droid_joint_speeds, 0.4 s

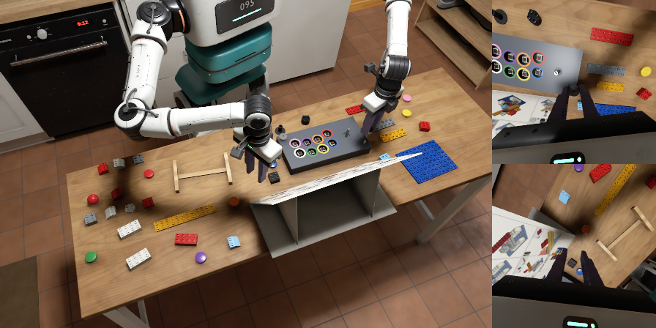R joints 75 41 -70 98 -100 101 133, 479 -202 153, 0 0 -100, -98 -19 0, 34. L joints 95 38 -107 84 -84 76 47, 523 224 98, -1 -1 -100, -3 100 -1, 27. Torso joints 390. Base. Camera 928 -543 1046, -46 31 -83, 57 82 -1

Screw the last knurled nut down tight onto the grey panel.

[0.00, 0.00, 0.00, 0.00, 0.00, 0.00, 0.00, 0.74, -0.08, -0.14, -0.02, -0.16, -0.01, -0.06, 0.18, 1.00, 0.002, 0.000, 0.000, 0.000]
